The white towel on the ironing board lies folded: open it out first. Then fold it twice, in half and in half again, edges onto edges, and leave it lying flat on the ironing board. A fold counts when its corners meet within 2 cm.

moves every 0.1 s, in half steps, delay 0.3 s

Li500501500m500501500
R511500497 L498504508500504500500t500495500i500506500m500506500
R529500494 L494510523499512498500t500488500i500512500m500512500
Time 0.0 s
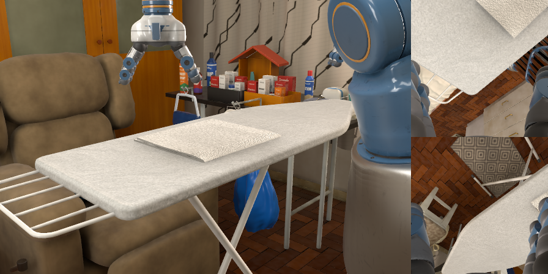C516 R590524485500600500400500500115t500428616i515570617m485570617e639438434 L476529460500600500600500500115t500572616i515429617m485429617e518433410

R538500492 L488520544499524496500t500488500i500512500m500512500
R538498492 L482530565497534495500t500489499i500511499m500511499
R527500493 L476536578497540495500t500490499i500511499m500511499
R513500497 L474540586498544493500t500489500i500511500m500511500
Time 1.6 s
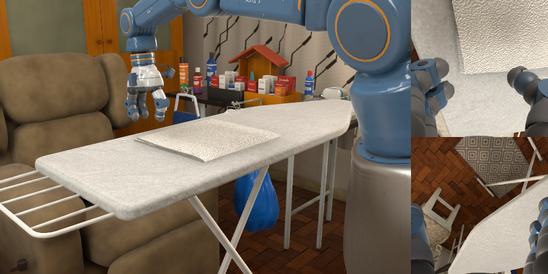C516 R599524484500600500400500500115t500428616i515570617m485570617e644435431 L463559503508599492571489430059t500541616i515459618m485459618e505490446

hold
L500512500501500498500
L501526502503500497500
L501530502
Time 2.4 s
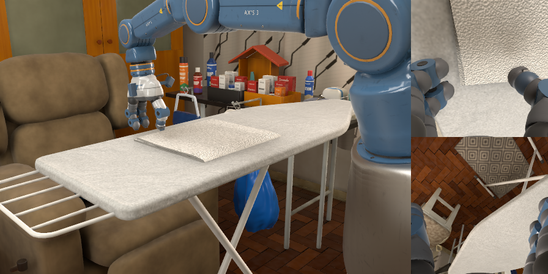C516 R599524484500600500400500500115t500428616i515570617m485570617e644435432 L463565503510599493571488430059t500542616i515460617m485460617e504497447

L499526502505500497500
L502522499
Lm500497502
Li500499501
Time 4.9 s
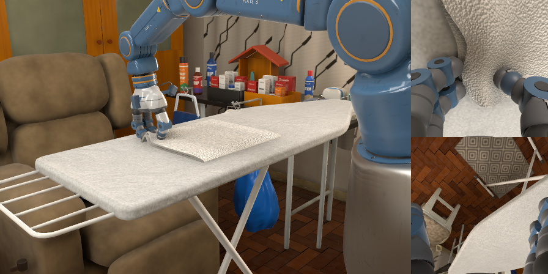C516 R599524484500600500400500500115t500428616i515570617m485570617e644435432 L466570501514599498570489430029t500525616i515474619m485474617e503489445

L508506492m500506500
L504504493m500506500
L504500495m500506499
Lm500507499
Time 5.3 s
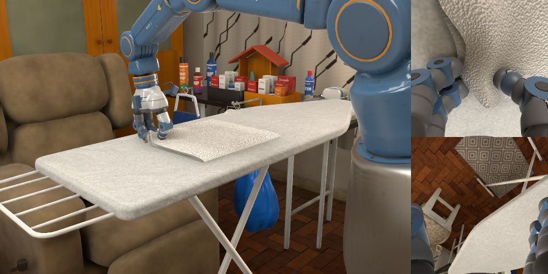C516 R599524484500600500400500500115t500428616i515570617m485570617e644435432 L467571500514599499570489430027t500525615i515474619m485477618e503487444

Lm500507501
Lm500507503
Lm499508501
Lm500507499
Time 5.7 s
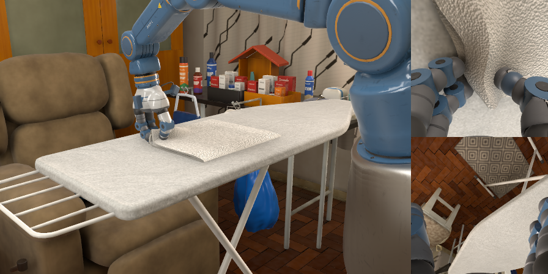C516 R599524484500600500400500500115t500428616i515570617m485570617e644435432 L467570499514599498570489430024t500526615i515476618m485483618e503486444

Lm500506498
hold
Lt500498499i500502499m500501499
Lt500495498i500505498m500503498
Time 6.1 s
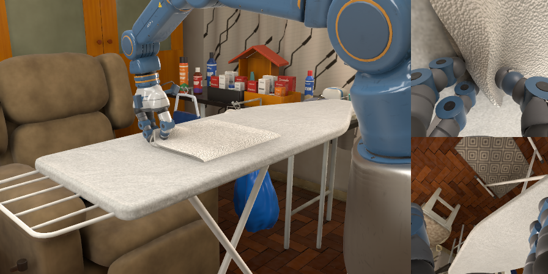C516 R599524484500600500400500500115t500428616i515570617m485570617e644435432 L467570499514599498570489430021t500527616i515477618m485490621e503486444

L492502498497500503500t500493497i500507497m500506497
L482502497490500512500t500493497m500506497
L468502495490500514500t500493498
L454498493497500510500
L443498490506500508500
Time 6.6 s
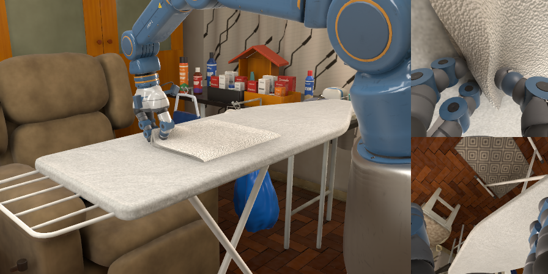C516 R599524484500600500400500500115t500428616i515570617m485570617e644435432 L467570499513599497570489430017t500526615i515480616m485493619e503486444

L434498490512500510500i500502500m500505498
L434498490513500512500t500495498
L434498490515500514500
L432496489514500516500
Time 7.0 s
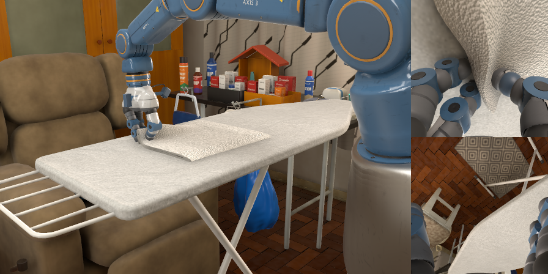C516 R599524484500600500400500500115t500428616i515570617m485570617e644435432 L458570498505600495571493430012t500523614i515483615m485494619e502491444

L432496489514500516500
L432496491514500516500
L434496492515500519500
L435498488515498519500
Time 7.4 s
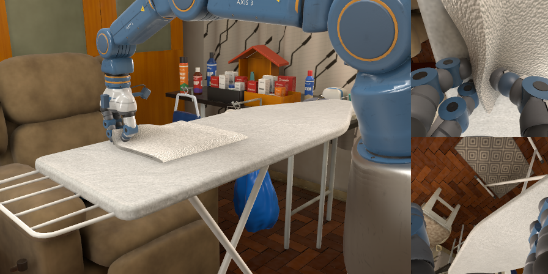C516 R599524484500600500400500500115t500428616i515570617m485570617e644435432 L445570496497600504571505430011t500522614i515484615m485493619e498491440

L435496486514498518500
L437498480510496515500
L442498471509490511500
L452500457507484506500
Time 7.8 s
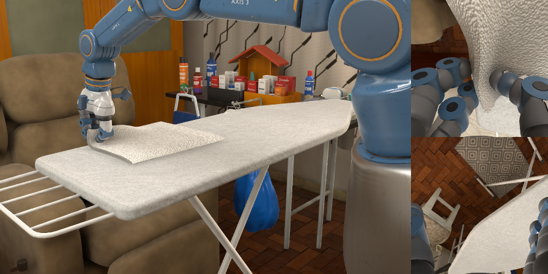C516 R599524484500600500400500500115t500428616i515570617m485570617e644435432 L429569493482597516569524432011t500522614i515484615m485493619e494491436

L463500446503480497500
L477500440499476489500
L491502435495472482500
L504504435492470477500
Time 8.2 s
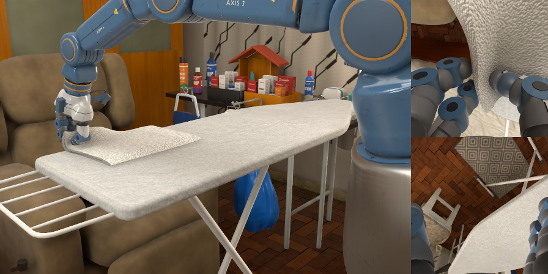C516 R599524484500600500400500500115t500428616i515570617m485570617e644435432 L416568486472594520572534439010t500521613i515484615m485492619e490492431

L513504433490470476500
L518504435490470476500
L522506436489468474500
L526506439489468474500
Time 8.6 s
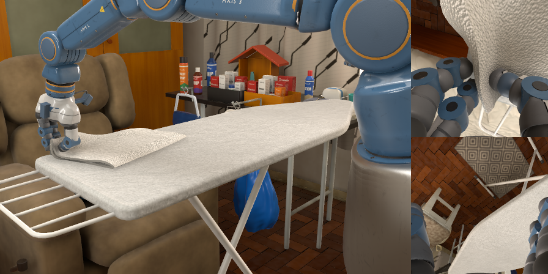C516 R599524484500600500400500500115t500428616i515570617m485570617e644435432 L414569473481597513586523455010t500521613i515484615m486492619e487492427

L527506439490470476500
L531502440492470483500
L537500442496468493500
L542500445498468499500
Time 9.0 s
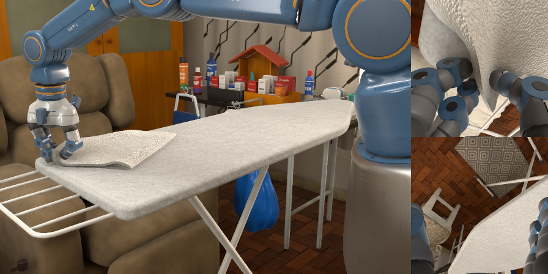C516 R599524484500600500400500500115t500428616i515570617m485570617e644435432 L419570459498600503597502476010t500521614i515484615m486492619e484491423

L544500446498470499500
L547500451500470500500
L548500453500468500500
L552500456498468499500
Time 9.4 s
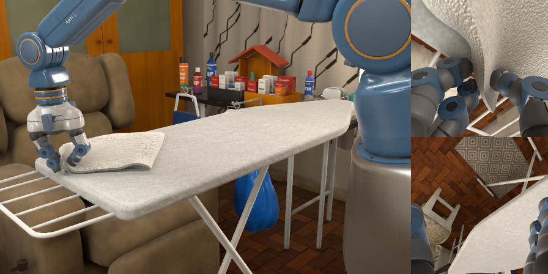C516 R599524484500600500400500500115t500428616i515570617m485570617e644435432 L427570446505600500600495500010t500521614i515485615m486493619e486478419

L555500459499470498500
L558500462501470498500
L559500467500470500500
L561500469500468500500
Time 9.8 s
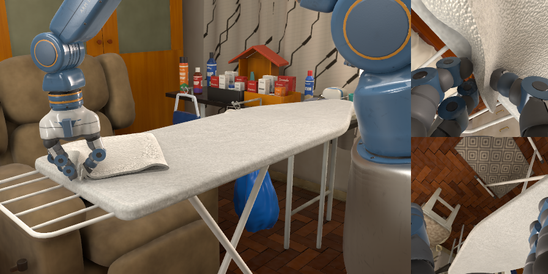C516 R599524484500600500400500500115t500428616i515570617m485570617e644435432 L437570436505600501597495524010t500521614i516485615m486493619e490465416

L563500474500468500500
L562496478498470499500
L563492482499470498500
L558486485501472498500
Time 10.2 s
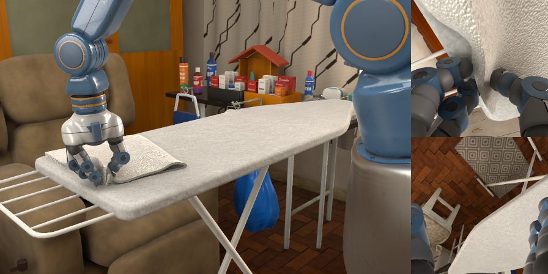C516 R599524484500600500400500500115t500428616i515570617m485570617e644435432 L451570429504600503588495546010t500521614i516485615m486493619e495455413

L551482489500476500500
L541484493500480500500
L530488498500486500500
L517492499498492499500
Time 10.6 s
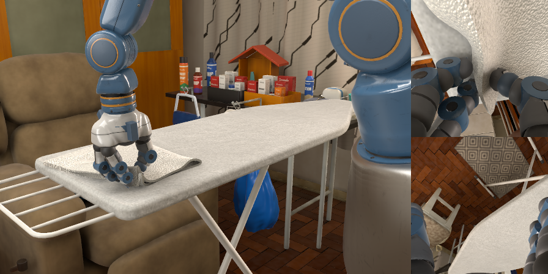C516 R599524484500600500400500500115t500428616i515570617m485570617e644435432 L464568425504600504575494565010t500521614i515484615m486493619e500448412

hold
hold
hold
hold
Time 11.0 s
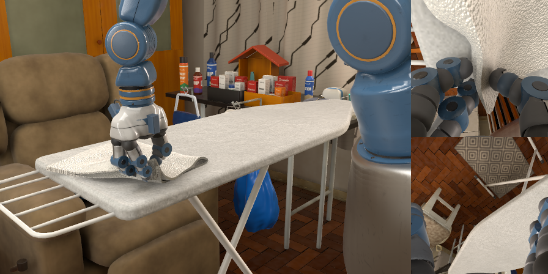C516 R599524484500600500400500500115t500428616i515570617m485570617e644435432 L471566424503600504568495574010t500521614i515484615m486493619e505443411

hold
Lt500502502i500496502m499499501
L500498500t500521506i500476506m499477506
Lt500537504i500459504m499453503
Lt500541500i500457500m500446497
Lt500531497i500467497m500459495
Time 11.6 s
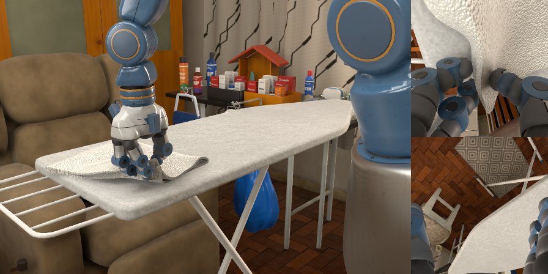C516 R599524484500600500400500500115t500428616i515570617m485570617e644435432 L471566424504600503567495574011t500522614i515484616m486493619e505443411

Li500480496m500477494
Lm500485495
Lt500504499
Li500497499
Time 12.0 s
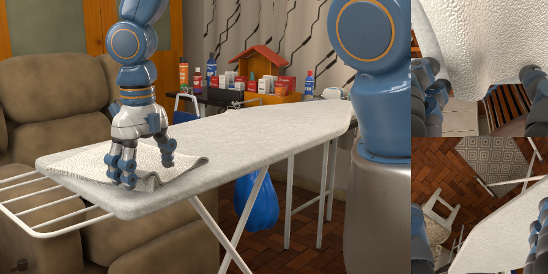C516 R599524484500600500400500500115t500428616i515570617m485570617e644435432 L471565424504600503568495574080t500554619i515449621m485455624e505443411

L501498498
Lm500499499
L500496500
hold
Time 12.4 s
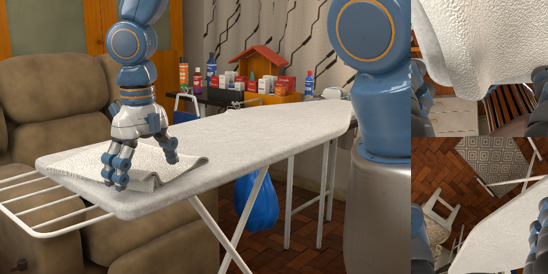C516 R599524484500600500400500500115t500428616i515570617m485570617e644435432 L471565424504600503568495574109t500567616i515436618m485436618e505443411

hold
L501498498
hold
L500496500
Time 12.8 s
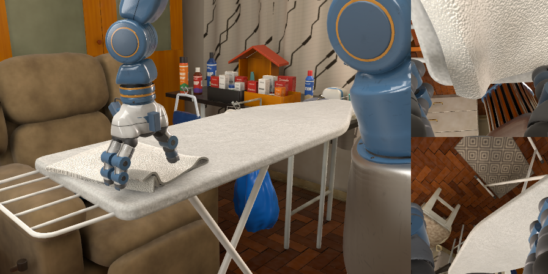C516 R599524484500600500400500500115t500428616i515570617m485570617e644435432 L471565424504600503568495574110t500567616i515435617m485435618e505443411

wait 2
L501498498
L501488498500502500500
L500472500499506502500
L500452508497518503500
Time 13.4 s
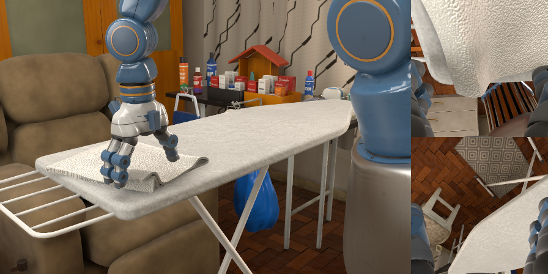C516 R599524484500600500400500500115t500428616i515570617m485570617e644435432 L471564424504600503568495574110t500567616i515435617m485435617e505443411

L500436523494530507500
L499448548496546505500
L496474572499566502500
L494498588499576502500
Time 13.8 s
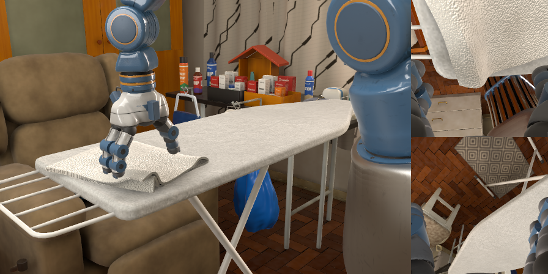C516 R599524484500600500400500500115t500428616i515570617m485570617e644435432 L471558425502600502572497569110t500567616i515435617m485435617e509439409

L496510596499576502500
L497514599500574500500
L497514599500572500500
L496516596500572500500
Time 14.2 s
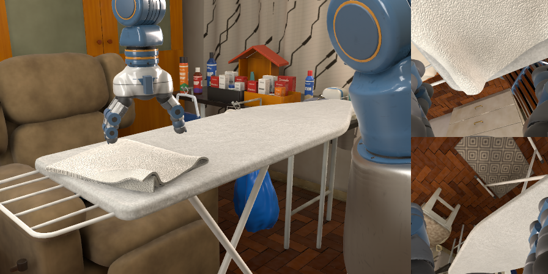C516 R599524484500600500400500500115t500428616i515570617m485570617e644435432 L470551439500600500596500529110t500567616i515435617m485435617e512438412

L496518595502572501500
L498520581502566501500
L498526558502554501500
L498530537502534501500
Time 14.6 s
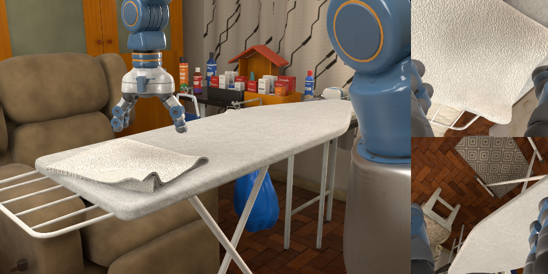C516 R599524484500600500400500500115t500428616i515570617m485570617e644435431 L469555461500600500596500473110t500567616i515435617m485435617e509447423

L498530522
L498532514499502502500
L500534508
L501534504
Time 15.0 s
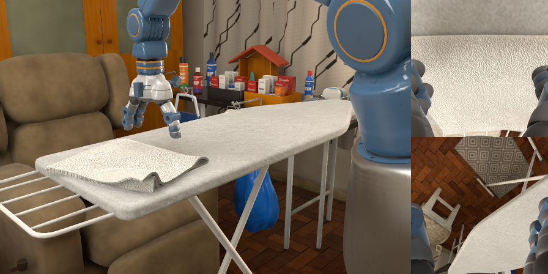C516 R599524484500600500400500500115t500428616i515570617m485570617e644435432 L469560475500600501578501437110t500567616i515435617m485435617e506456430

L500532500
L507520498502502501500
L520508495
L531502494501504498500
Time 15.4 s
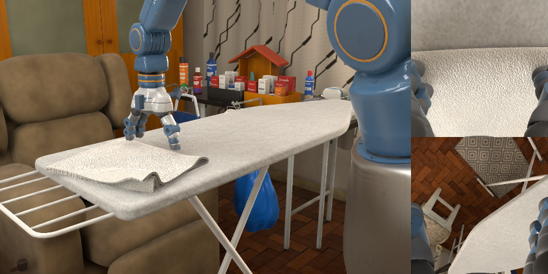C516 R599524484500600500400500500115t500428616i515570617m485570617e644435432 L468568478499600500577501436110t500567616i515435617m485435617e505461434

L535502495501506498500
L535502495500506500500
L535502495500506500500m501502501
L535502495500506500500
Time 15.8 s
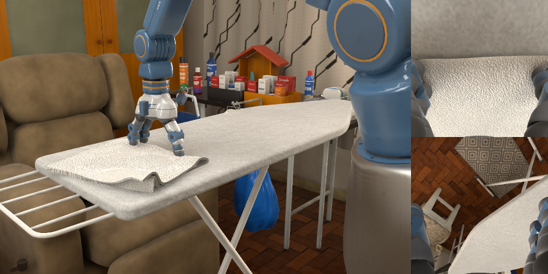C516 R599524484500600500400500500115t500428616i515570617m485570617e644435432 L471570477499600501576502435110t500567616i515435617m484433617e506461434

L532502497500506500500m501503501
L524502496m502503501
hold
Lt500501499m501503501
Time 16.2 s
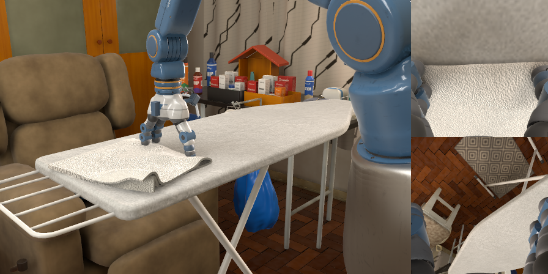C516 R599524484500600500400500500115t500428616i515570617m485570617e644435432 L479570477499600501573502431110t500567616i515435617m484433617e509458434

hold
Lm501503501
hold
L501490498t500501500
L499476498
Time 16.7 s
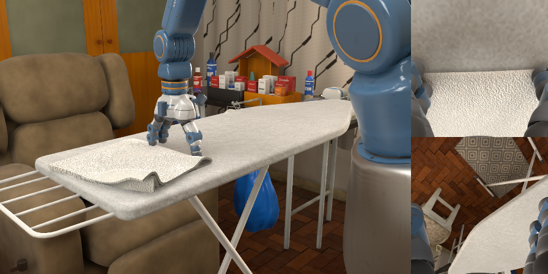C516 R599524484500600500400500500115t500428616i515570617m485570617e644435432 L481571477499600501572502430110t500567616i515435617m485434617e510457434

L481470493m500501501
L458474486m499499500
L442486484500498500500t500499500
L436496482500496500500
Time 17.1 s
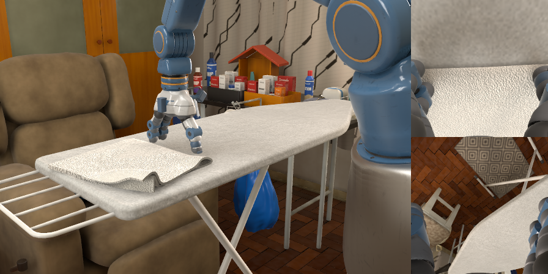C516 R599524484500600500400500500115t500428616i515570617m485570617e644435432 L481567476499600501572502430110t500568615i515435617m486436618e510456433

L448508485500496500500
L465518490
L481524495500498500500
L493526496
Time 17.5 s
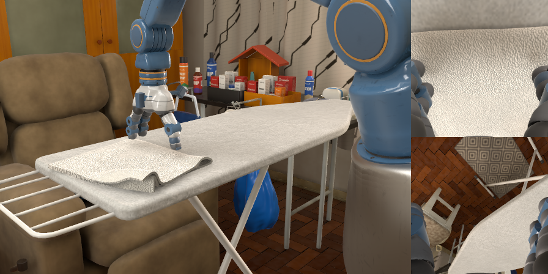C516 R599524484500600500400500500115t500428616i515570617m485570617e644435432 L468565472499600501573501432110t500567616i515435617m485435618e506456430

L506518500500502500500
L521508500
L531504500500504500500
L535504502
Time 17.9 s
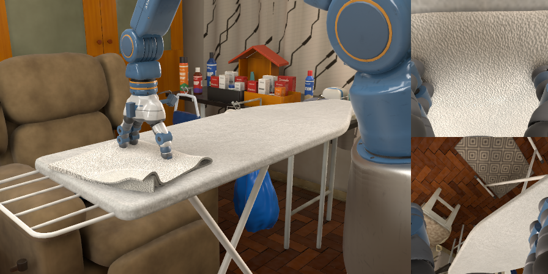C516 R599524484500600500400500500115t500428616i515570617m485570617e644435432 L465570471499600501574501432110t500567615i515434617m485435618e502461430

L535504502501504498500i501501501m501501500
L533504501501504498500t500502501
L525504501i501502501
L515504500500502500500t500502500m502502500
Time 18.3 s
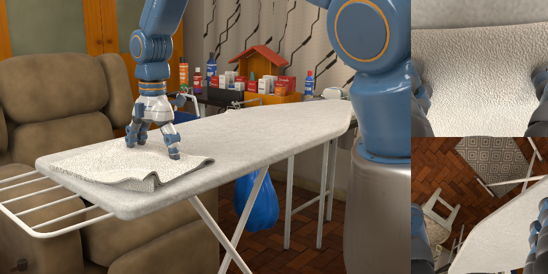C516 R599524484500600500400500500115t500428616i515570617m485570617e644435432 L470570472499600501572502431110t500566616i515433617m484433617e504459431

Li501503501
Lt500501500i501502501m501503501
Lt500497501i500505502m500505502
L512506503t500489503i500511503m500511503
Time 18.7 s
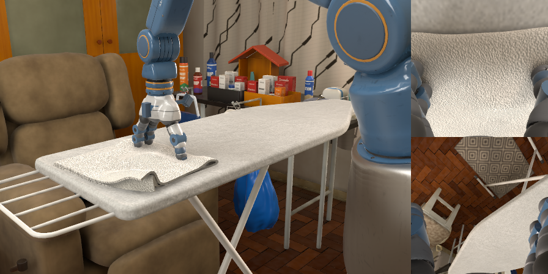C516 R599524484500600500400500500115t500428616i515570617m485570617e644435432 L474570472499600501571502429110t500566617i515433617m485434617e506458431

L519506507t500479503i500518503m500518503
L521506512t500474503i501521503m500522503
L521506514t500476502i501519502
L516498511500498500500t500480499i501516500m501516500
L509482507501494498500i501513499m501513499
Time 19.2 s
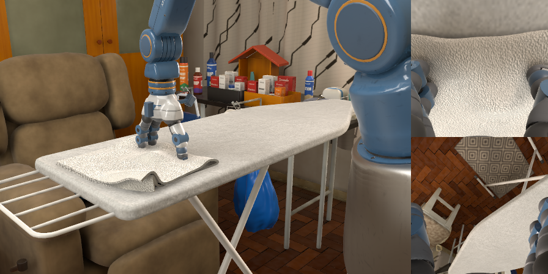C516 R599524483500600500400500500115t500428616i515570617m485570617e644435432 L475570473499600501570501429095t500559619i514441619m484442619e506458432

L498458499499488498500t500488497i501510498m501511498
L485432494498482499500t500479490i501526491m501526491
L465434486500460500500t500499497i500506497m500505498
L444456478501434498500t500508499i500497499m500496499
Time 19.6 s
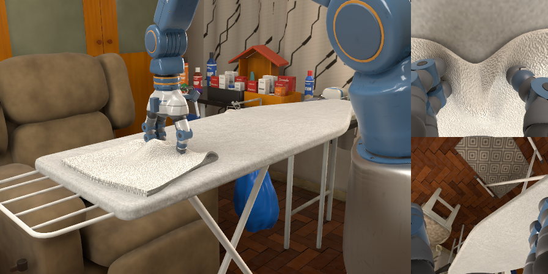C516 R599524484500600500400500500115t500428616i515570617m485570617e644435432 L478568474499600501572501430061t500540619i514456620m484457620e508456432

L449478482501442498500
L475494493501474498500m500492501
hold
hold
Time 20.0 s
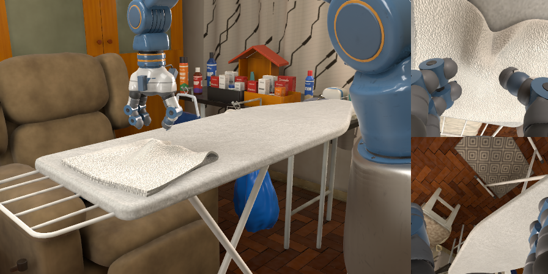C516 R599524484500600500400500500115t500428616i515570617m485570617e644435432 L469555471500600500592500461046t500535615i515466617m485466617e509451428

hold
L463494485500466500500
L425488473500430500500
L412488467501418498500
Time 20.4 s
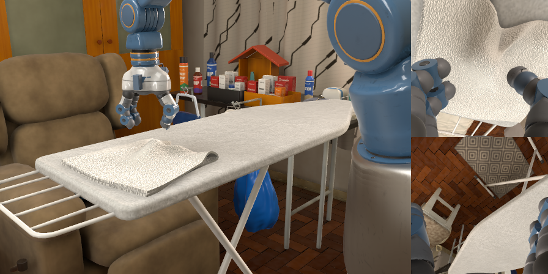C516 R599524484500600500400500500115t500428616i515570617m485570617e644435432 L467555470501600500594499467057t500541616i515461618m485461617e508451427

L410490466501416498500
L411490469501416498500
L417492470501418498500
L430500474498430499500
